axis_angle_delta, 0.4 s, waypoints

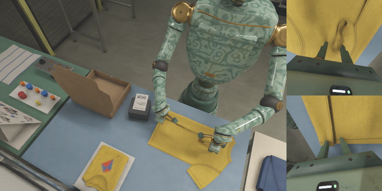R 431 -163 29, -32 1 -95, 95 -1 -32, 36. L 492 146 31, -8 1 -100, -100 1 8, 41. Base. Camera 961 -14 1060, -49 -26 -83, -44 90 -3

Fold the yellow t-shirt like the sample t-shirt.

right position: 4.2 0.0 -0.2; rotation: 0.00 -1.00 -0.01 18.1
left position: 6.8 -0.2 -0.3; rotation: -0.06 -1.00 0.01 7.9
